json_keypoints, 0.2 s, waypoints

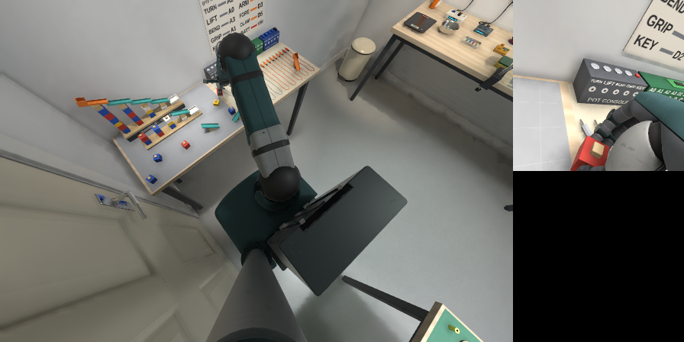R 732 -187 831, 15 20 -97, 81 -59 0, 26, tips 16 28 124, 21 67 125, 4 70 125. Base. Camera -16 138 1583, 28 -23 -93, -62 -78 0
{"arm": {"points": [714.4, -211.6, 947.2, 713.8, -173.7, 831.1, 750.5, -200.6, 831.0], "thumb": [15.8, 28.2, 123.8], "index": [20.9, 67.4, 124.9], "middle": [3.8, 70.0, 124.5]}, "base": [0.0, 0.0, 0.000]}

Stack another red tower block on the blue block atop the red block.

{"arm": {"points": [711.0, -179.3, 983.1, 714.9, -145.6, 867.0, 740.3, -162.6, 866.9], "thumb": [17.2, 44.5, 119.2], "index": [20.5, 55.6, 121.8], "middle": [4.0, 64.4, 122.8]}}
